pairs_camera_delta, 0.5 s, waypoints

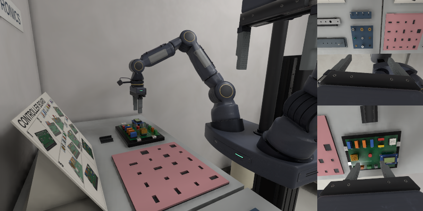R -111 21 887, 0 98 22, -45 -20 87, 60. L 198 -76 301, 0 98 21, -35 -20 91, 110. Base. Camera 347, 1 -98 -21

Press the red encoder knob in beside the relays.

done
